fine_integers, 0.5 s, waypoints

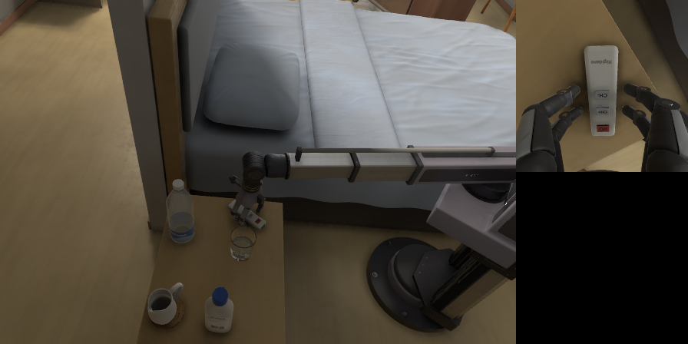R 666 578 581, 0 0 -100, -2 -100 0, 62, tips 19 -39 146, 18 39 146, -18 39 146, -18 -39 146. Camera 258 1239 1647, 34 -58 -74, -79 -60 10
66565,57810,58063,-31411,386,12,6194,1859,-3926,14642,1842,3868,14635,-1842,3886,14622,-1842,-3895,14623

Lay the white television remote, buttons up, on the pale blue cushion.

66562,57816,58060,-31424,411,-71,4518,1859,-3004,14647,1842,2998,14639,-1842,3017,14626,-1842,-3025,14627
